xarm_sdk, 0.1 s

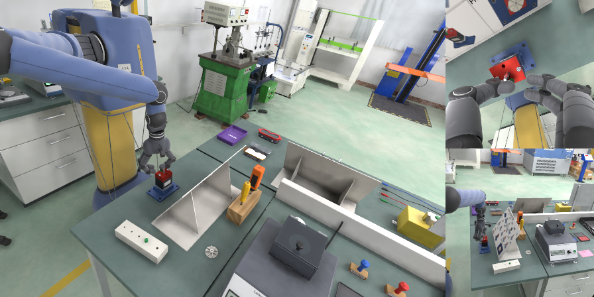R 612 -247 122, 0 1 -100, -47 -88 -1, 16, tips 0 -19 156, 15 20 160, -15 19 160. Base. Camera 1223 -786 826, -40 72 -57, 81 57 15
arm.set_servo_cartesian([611.7, -246.6, 121.8, -179.4, 0.4, -28.1])
arm.set_gripper_position(91)
arm.move_thumb(0.0, -19.4, 155.7)
arm.move_index(15.2, 19.8, 159.8)
arm.move_middle(-15.2, 19.2, 159.9)
base.move(0.0, 0.0, 0.0)

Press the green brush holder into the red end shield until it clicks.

arm.set_servo_cartesian([610.7, -248.4, 115.4, -180.1, 0.5, -28.2])
arm.set_gripper_position(119)
arm.move_thumb(0.0, -24.4, 162.9)
arm.move_index(15.2, 19.9, 159.7)
arm.move_middle(-15.2, 19.5, 160.0)
base.move(0.0, -0.1, 0.0)
